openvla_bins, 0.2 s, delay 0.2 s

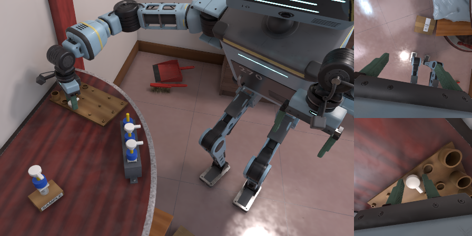R -413 -61 1111, -8 70 71, -61 -60 52, 44. L 305 52 707, -9 71 70, -77 -49 40, 110. Base. Camera 805, 9 -71 -70

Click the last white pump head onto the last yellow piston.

128 128 128 128 128 128 42 128 128 128 128 128 128 255 128 128 128
